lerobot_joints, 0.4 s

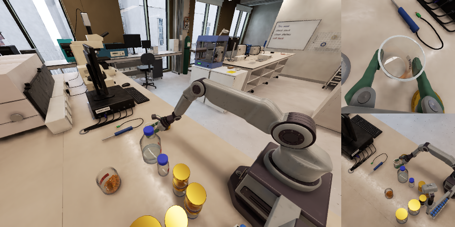R joints -6 78 76 -63 -35 30, 587 179 965, 53 58 -62, 73 -68 0, 69. Camera 70 406 1484, 65 -50 -57, -61 -79 0
{"j1.pos": -6.5, "j2.pos": 78.1, "j3.pos": 76.2, "j4.pos": -62.7, "j5.pos": -35.3, "j6.pos": 29.6, "grip.pos": 69}

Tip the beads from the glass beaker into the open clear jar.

{"j1.pos": -6.4, "j2.pos": 78.2, "j3.pos": 76.3, "j4.pos": -62.6, "j5.pos": -35.4, "j6.pos": 29.3, "grip.pos": 98}
